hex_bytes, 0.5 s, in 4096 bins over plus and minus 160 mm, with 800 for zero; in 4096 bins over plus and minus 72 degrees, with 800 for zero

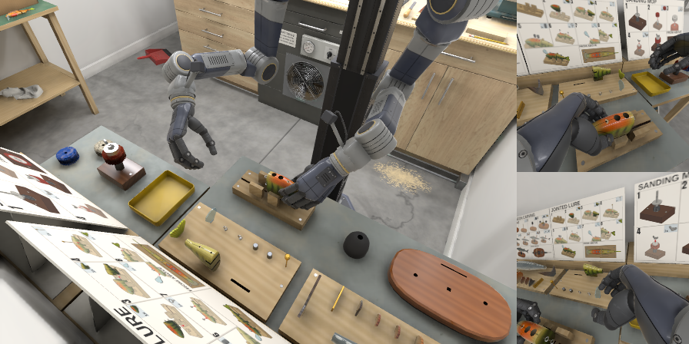R -120 549 535, 62 67 -42, -56 0 -83, 36, tips 15 21 124, 21 72 125, 4 73 125, -12 73 122, -27 75 109. L 87 617 494, -48 80 36, 58 -2 81, 25, tips 15 -26 124, 21 -66 126, 4 -66 125, -12 -64 122, -28 -63 109. Base. Camera 1569, 1 75 66, 100 -2 0

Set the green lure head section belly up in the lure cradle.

800800800800800800A0380080080080080080080080080080080080080080080081B801829800800800E49800800800800800800800800800800800800800800800800800800
